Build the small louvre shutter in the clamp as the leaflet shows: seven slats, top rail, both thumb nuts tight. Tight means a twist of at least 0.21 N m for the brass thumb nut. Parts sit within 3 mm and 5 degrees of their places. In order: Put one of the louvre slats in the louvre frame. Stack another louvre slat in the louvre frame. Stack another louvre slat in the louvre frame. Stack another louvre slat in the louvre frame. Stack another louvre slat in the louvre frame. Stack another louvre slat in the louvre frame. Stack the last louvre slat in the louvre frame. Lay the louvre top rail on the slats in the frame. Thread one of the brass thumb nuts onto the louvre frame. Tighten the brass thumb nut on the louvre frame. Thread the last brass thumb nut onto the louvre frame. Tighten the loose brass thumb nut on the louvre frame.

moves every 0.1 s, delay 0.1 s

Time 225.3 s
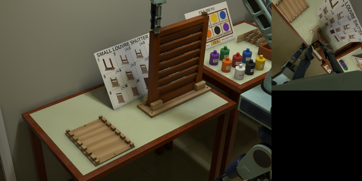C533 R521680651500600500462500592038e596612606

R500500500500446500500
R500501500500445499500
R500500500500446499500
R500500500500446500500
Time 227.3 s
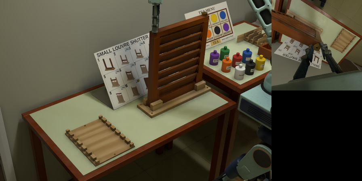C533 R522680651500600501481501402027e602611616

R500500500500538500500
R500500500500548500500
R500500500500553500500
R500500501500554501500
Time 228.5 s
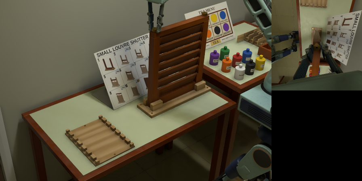C533 R521680651500600500420500560027e597612608

R501500501500516500500
R501500501500516499500
R501500501500516499500
R502500500500516500500
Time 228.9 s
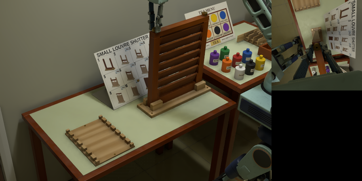C533 R521680651500600500437501578027e597612607

R502500500501516500500
R501500500500513500500
R500500500500509499500
R500500500500507500500
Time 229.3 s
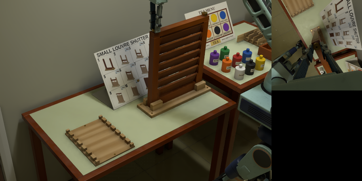C533 R521680652500600500454500589027e597612606

R500500499500505500500
R500500499500505500500
R499500499500505500500
R499500499500506500500
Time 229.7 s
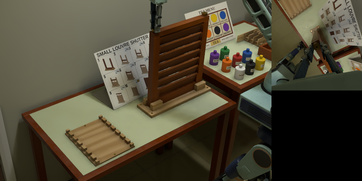C533 R522680652501600500462500592027e596612606

R499500499500506500500
R500500500500506500500
R500500500500505500500
R500500500500506500500
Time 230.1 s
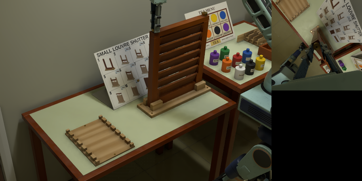C533 R522680651501600500469500595027e596612606

R500500499500506500500
R500500499500506500500
R500500500500506500500
R500500500500506500500
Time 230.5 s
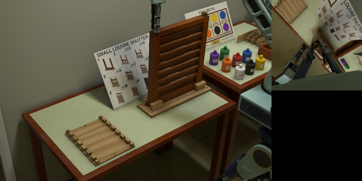C533 R521680651501600500476500597027e596612606

R500500500500499500500
hold
hold
hold
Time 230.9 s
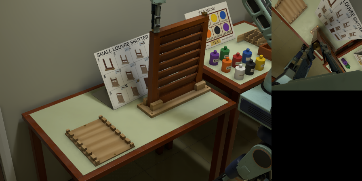C533 R522680651501600500477500597027e596612606

hold
R500500500500500500513
hold
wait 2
R500499500
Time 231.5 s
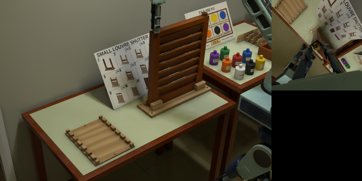C533 R521680651501600500477500597040e596612606

R500496500
R500491500
R503485502499500502500
R507481504498500504540
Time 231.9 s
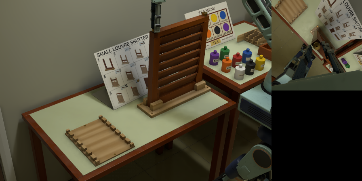C533 R522678651501600500477500597040e596612606

R514481508495500508500
R520485511493500512500
R524488514492500514500
R525489514492500515500
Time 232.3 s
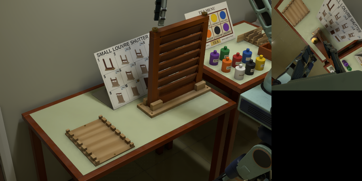C533 R527670654489599494477504597060e605607607

R525489515491500515500
R526489515491500515500
R523491513492500513500
R519493511494500512500
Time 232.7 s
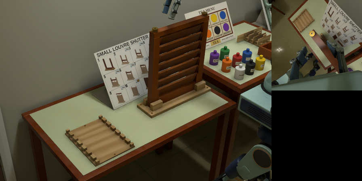C533 R538666660467593481475510596080e619601608

R513495508496500508500
R509496505497500505500
hold
hold
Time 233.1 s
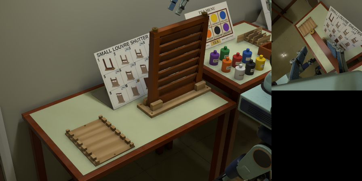C533 R544663664455586475473514595080e625599609

hold
hold
hold
hold
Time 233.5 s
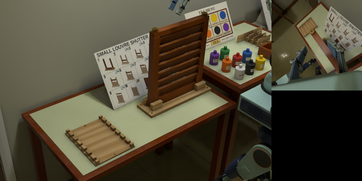C533 R544663664455586475473514595080e625599609

hold
hold
hold
hold
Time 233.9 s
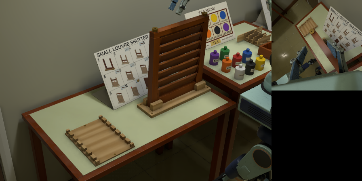C533 R544663664455586475473514595080e625599609

hold
hold
hold
hold
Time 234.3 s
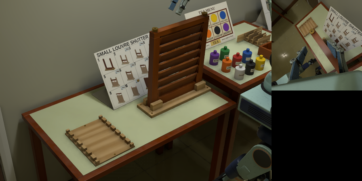C533 R544663664455586475473514595080e625599609

done
